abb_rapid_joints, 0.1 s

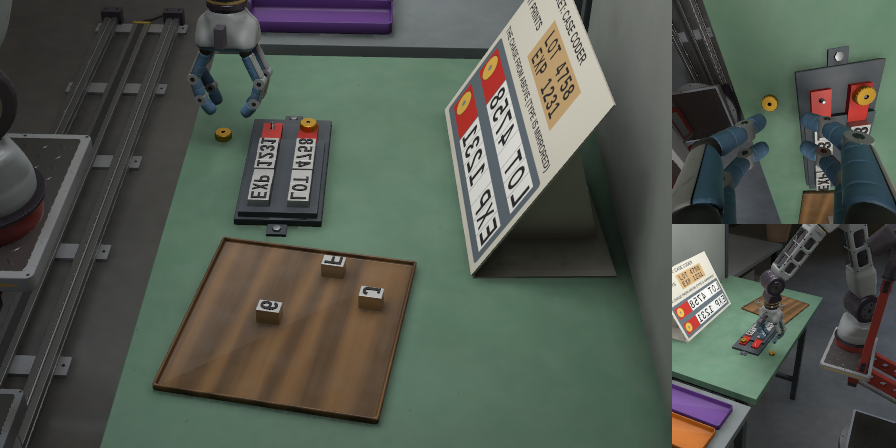R joints -38 17 128 -9 40 52, 623 220 77, 0 -13 -99, 99 -13 1, 37, tips 18 -27 146, 18 26 146, -18 27 146, -18 -27 146. Torso joints 355. Camera 857 -1201 927, -4 80 -60, 100 5 -1
MoveAbsJ [-38.0,16.8,127.9,-8.8,40.4,52.2], vmax, fine, tool0;
g_MoveTo 37.4;
Set_thumb [17.9,-26.9,146.3];
Set_index [18.4,26.5,146.3];
Set_middle [-18.4,26.6,146.3];
Set_ring [-18.4,-26.6,146.3];
Set_torso [355.1];

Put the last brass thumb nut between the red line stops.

MoveAbsJ [-40.0,18.2,131.5,-10.6,35.4,48.1], vmax, fine, tool0;
g_MoveTo 37.5;
Set_thumb [17.9,-27.0,146.3];
Set_index [18.4,26.6,146.3];
Set_middle [-18.4,26.3,146.5];
Set_ring [-18.4,-26.0,146.5];
